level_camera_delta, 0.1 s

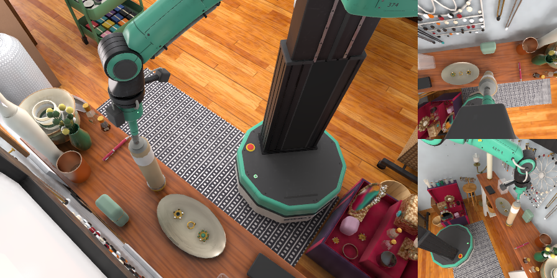R -193 667 356, -10 99 -13, -74 2 67, 40. Camera 918, -2 87 49, 100 3 0

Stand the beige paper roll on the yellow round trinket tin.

R500496500500500500500
